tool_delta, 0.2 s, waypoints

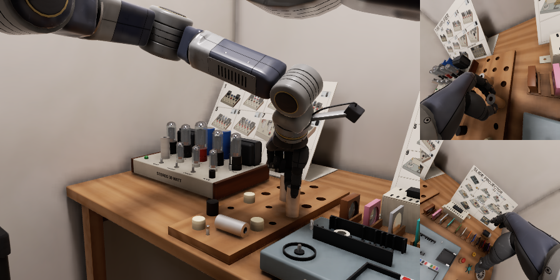R 402 11 484, 0 100 0, 69 0 72, 96, tips 15 -12 123, 21 106 124, 4 106 125, -13 107 122, -28 104 102. L 169 265 750, 0 100 0, -12 0 -99, 19, tips 15 -29 124, 24 -62 126, 6 -62 125, -10 -40 63, -21 -39 57. Base. Camera 342, 0 22 98, 100 0 0

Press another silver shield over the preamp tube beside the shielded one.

R500500500500500500500 L497498477500500500486t502482494i498511496m500511496r500499496l500499496 B500500500
